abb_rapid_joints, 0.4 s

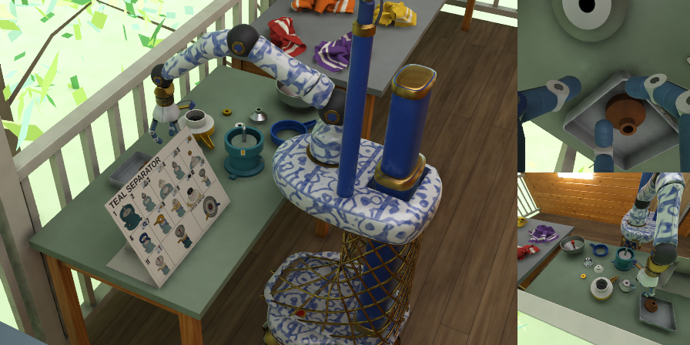R joints -14 53 -1 76 1 51 -98, 611 130 854, 0 -1 -100, -36 93 -1, 45, tips 0 -31 146, 26 15 146, -26 15 146. Torso joints 543. Base. Camera -616 1555 2242, 40 -66 -64, -85 -52 1
MoveAbsJ [-14.3,52.6,-1.3,75.9,0.7,51.2,-98.2], vmax, fine, tool0;
g_MoveTo 44.6;
Set_thumb [0.0,-30.7,146.4];
Set_index [26.0,14.9,146.2];
Set_middle [-26.2,15.2,146.3];
Set_torso [543.2];
Set_base [0.0,0.0,0.0];

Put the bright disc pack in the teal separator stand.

MoveAbsJ [-4.3,45.8,-0.5,89.1,-0.3,45.2,-107.0], vmax, fine, tool0;
g_MoveTo 45.3;
Set_thumb [0.0,-31.0,146.4];
Set_index [26.0,14.8,145.8];
Set_middle [-26.1,15.4,145.9];
Set_base [0.1,0.1,0.0];
